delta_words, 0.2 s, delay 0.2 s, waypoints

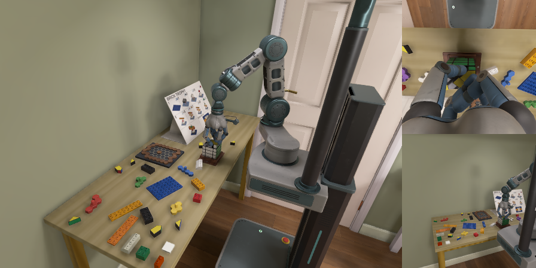R 92 590 1026, 0 100 0, -93 0 -36, 21, tips 0 -20 157, -23 0 97, 0 20 157, 14 0 131. Base. Camera 701, 2 47 88, 100 -4 0

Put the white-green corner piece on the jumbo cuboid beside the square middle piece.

R down 4 cw 1 close 15t500504498i499500501m500494497r503500497 B500500500
